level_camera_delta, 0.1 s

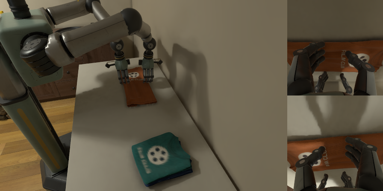R 10 619 928, -9 99 -4, 24 -2 -97, 54, tips 0 -37 145, 23 35 147, 0 35 147, -23 36 146. L -130 609 906, 10 99 0, -13 1 99, 54, tips 0 37 145, 23 -35 147, 0 -35 147, -23 -35 147. Base. Camera 666, -1 64 77, 100 1 0

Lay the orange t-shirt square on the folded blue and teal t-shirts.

R500500500500500500501t500500500i500500500m500500500r500501500 L503506492499492499501t500500500i500500500m500500500r500500500 B500500500
